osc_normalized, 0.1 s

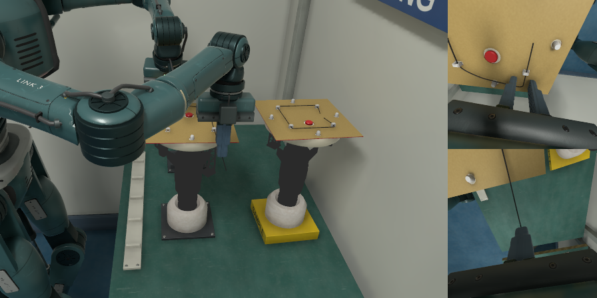R 508 -182 1066, -1 -11 -99, 100 0 -1, 0. L 404 70 1054, 1 26 -96, -99 11 2, 22. Base. Camera 379 -857 1505, 16 83 -54, 99 -15 7

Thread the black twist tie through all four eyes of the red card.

[-0.037, 0.012, 0.006, 0.000, 0.000, -0.097, 0.99, 0.000, 0.000, 0.031, 0.000, 0.000, 0.000, 0.55, 0.000, 0.000, 0.000]
